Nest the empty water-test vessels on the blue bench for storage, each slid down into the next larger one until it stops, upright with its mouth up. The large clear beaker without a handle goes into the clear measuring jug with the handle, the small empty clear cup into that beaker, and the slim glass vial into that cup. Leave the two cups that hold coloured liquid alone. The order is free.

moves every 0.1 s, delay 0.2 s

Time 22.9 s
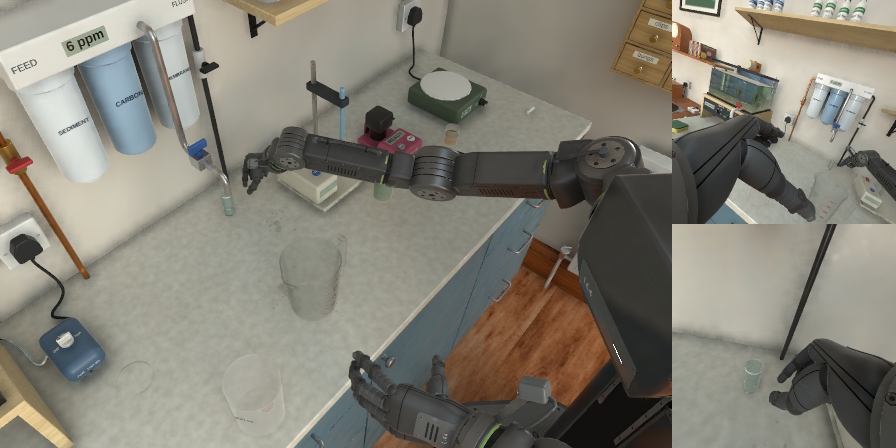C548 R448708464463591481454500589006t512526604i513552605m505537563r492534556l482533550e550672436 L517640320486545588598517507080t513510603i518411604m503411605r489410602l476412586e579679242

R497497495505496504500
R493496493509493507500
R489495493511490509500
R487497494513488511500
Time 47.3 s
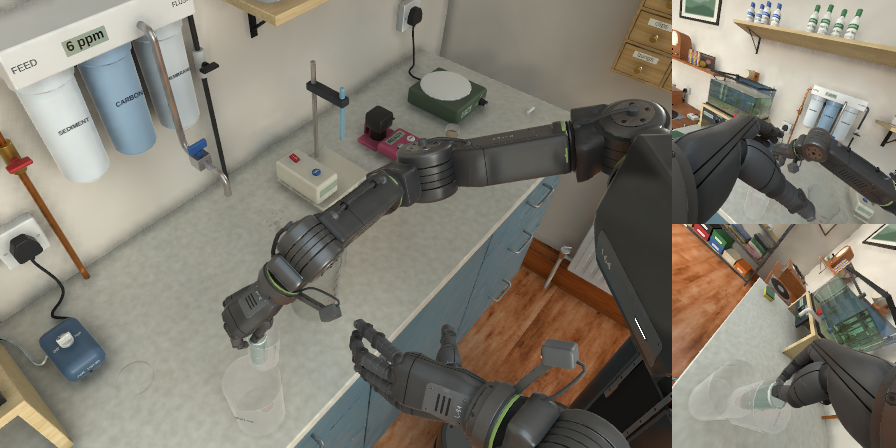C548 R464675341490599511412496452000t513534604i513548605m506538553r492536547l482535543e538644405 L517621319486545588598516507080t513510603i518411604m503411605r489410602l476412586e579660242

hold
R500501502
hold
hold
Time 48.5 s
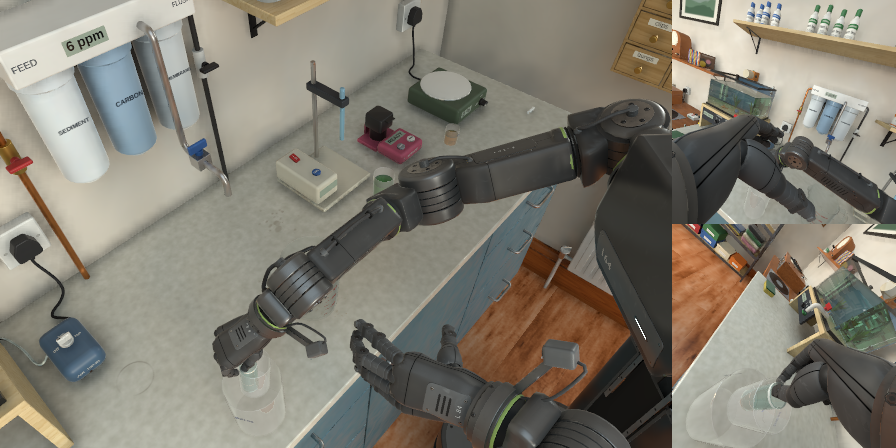C548 R462688339489599510411495454000t513534604i513548605m506538553r492536547l482535543e540649399 L517621319486545588598517507080t513510603i518411604m503411605r489410602l476412586e579660242

R502542502
R502532501
R501523501
R502517501
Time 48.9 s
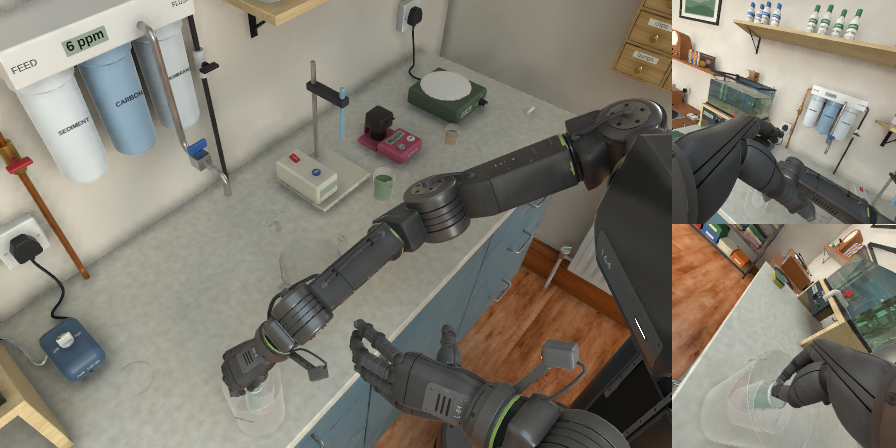C548 R462705339489599510411495454000t513534604i513548605m506538553r492536547l482535543e543656396 L517621319486545588598517507080t513510603i518411604m503411605r489410602l476412586e579660242

R502513501
R502509502
R501505502
R501502501
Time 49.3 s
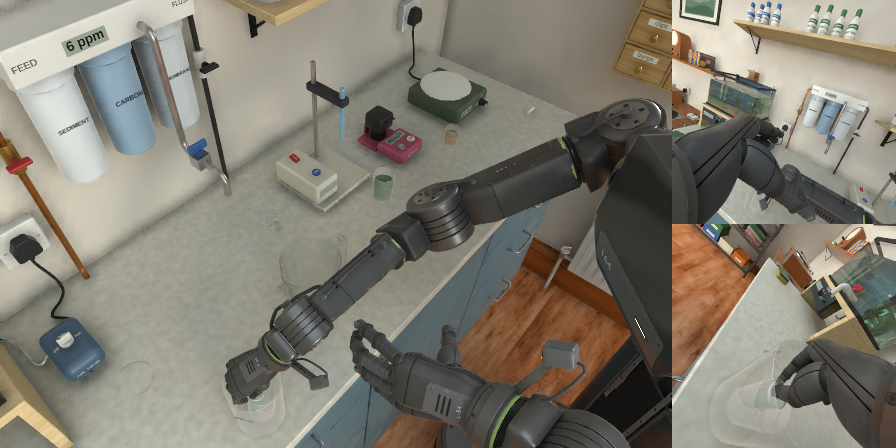C548 R462711339489599510411495454000t513534604i513548605m506538553r492536547l482535543e544657394 L517621319486545588598517507080t513510603i518411604m503411605r489410602l476412586e579660242

hold
hold
hold
hold
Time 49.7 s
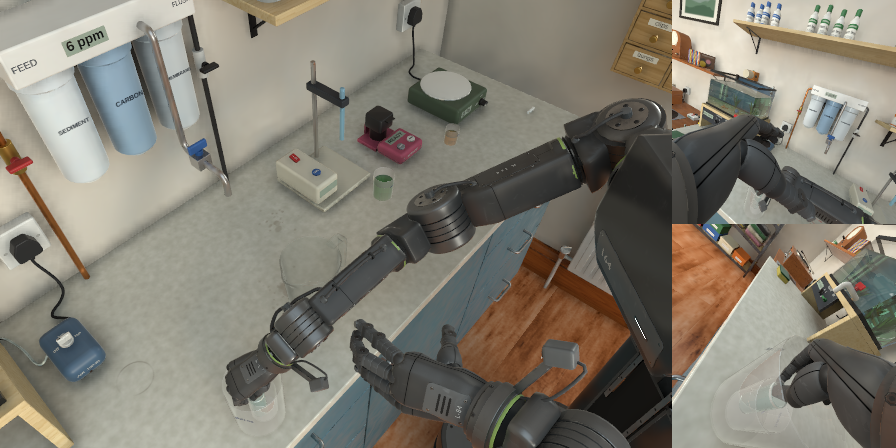C548 R462711339489599510411495454000t513534604i513548605m506538553r492536547l482535543e544657394 L517621319486545588598517507080t513510603i518411604m503411605r489410602l476412586e579660242

hold
R502498502
R502498503e498496502
hold
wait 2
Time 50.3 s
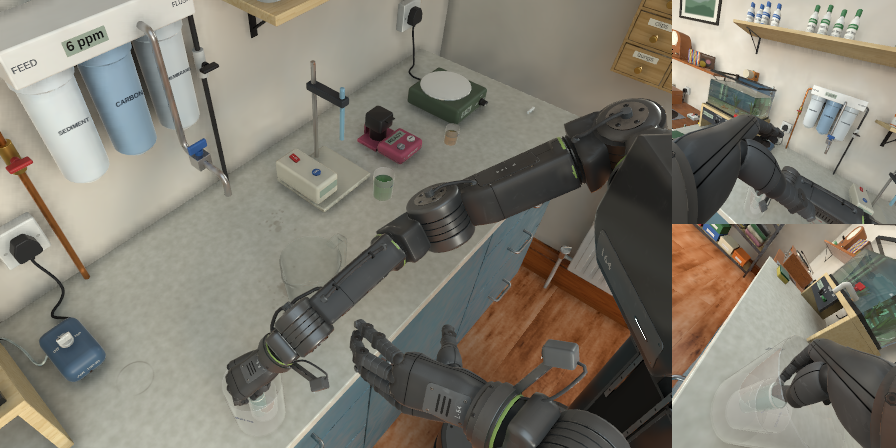C548 R462711339489599510411495454000t513534604i513548605m506538553r492536547l482535543e544657395 L517621319486545588598517507080t513510603i518411604m503411605r489410602l476412586e579660242

hold
Rt501504499i501496499
R502499502t501500500i500499500
Rt500499500i500501500
Rt500498500i500502500
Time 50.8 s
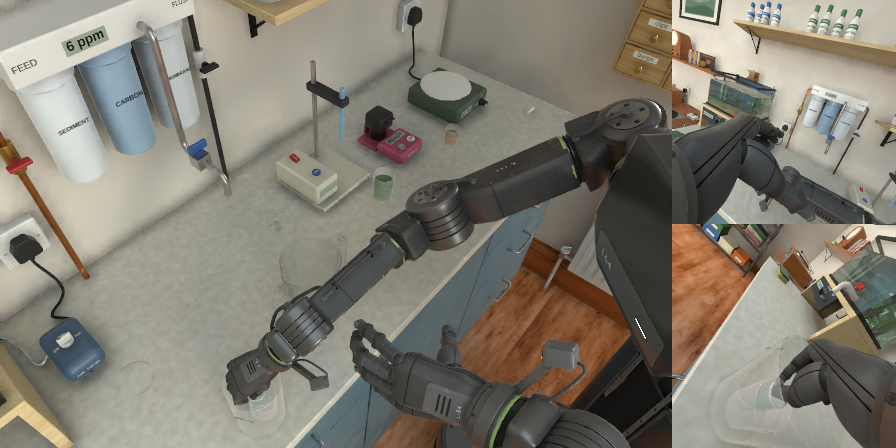C548 R462711339489599510411495454000t513533604i513549605m506538553r492536547l482535543e544657395 L517621319486545588598517507080t513510603i518411604m503411605r489410602l476412586e579660242

R502499501t500498500i500502500
Rt500497500i500503500
Rt500497500
Rt500495500m500500503r500499503l500499503
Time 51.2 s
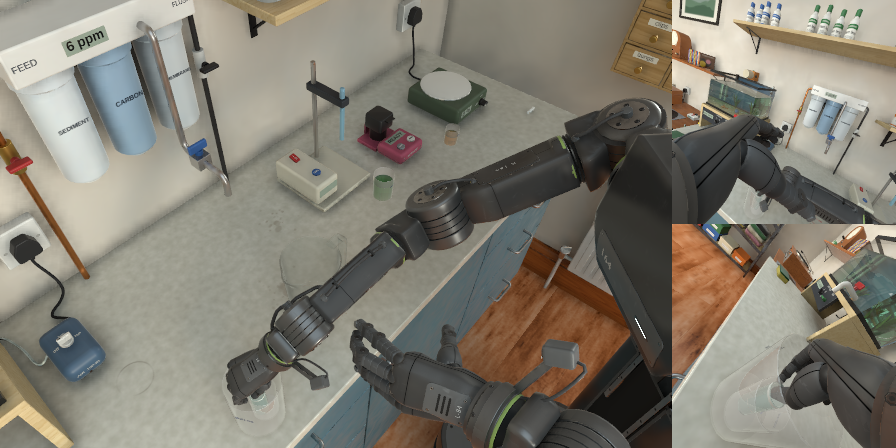C548 R462711339489599510411495454001t513531605i513551605m506538553r492536547l482535543e544657395 L517621319486545588598517507080t513510603i518411604m503411605r489410602l476412586e579660242

Rm500499505
Rm500499503r500497504
Rm500499505r500499505l501498503
R502499501m500500504
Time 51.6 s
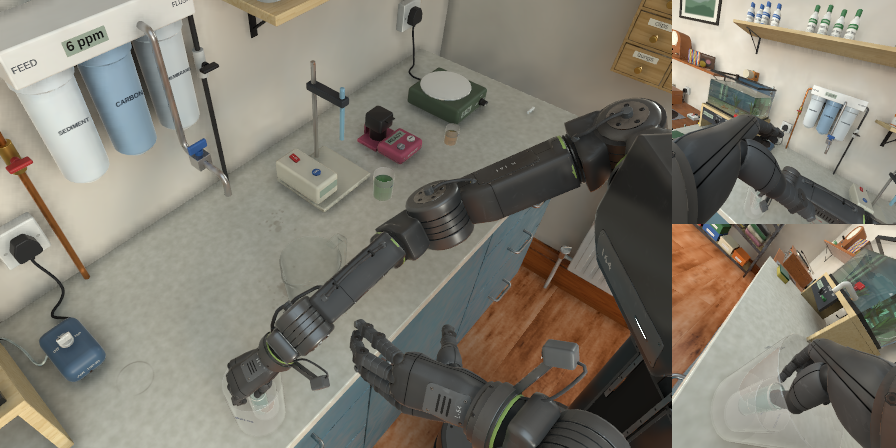C548 R462711339489599510411495454006t513526605i513553605m506537557r492534550l482534546e544657395 L517621319486545588598517507080t513510603i518411604m503411605r489410602l476412586e579660242

R502497501m500500504l501499502
R502493501l500500501
R502490502m500500502r500500501l500500501
R502488502l500500501
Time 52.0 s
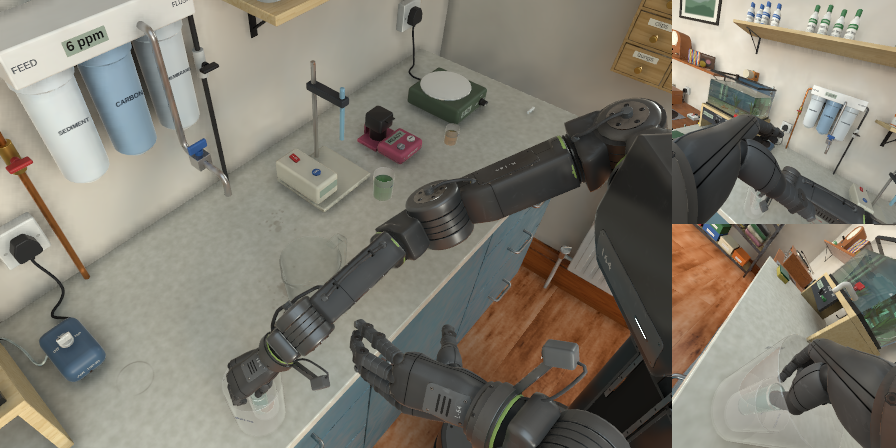C548 R462710339489599510411495454006t513526605i513553605m506537561r492534554l482532548e544657396 L517621319486545588598517507080t513510603i518411604m503411605r489410602l476412586e579660242

R502488502498500499500
R502490503495500497500
R503492504493500495500l500501501
R504494504491499494500
